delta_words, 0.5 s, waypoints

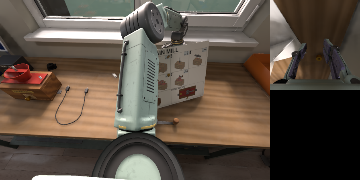R 268 476 599, 21 98 -2, 6 0 100, 48. Base. Camera 1341, 0 79 61, 100 0 0

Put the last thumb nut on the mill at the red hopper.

R left 1 tipaway 0 B503443500
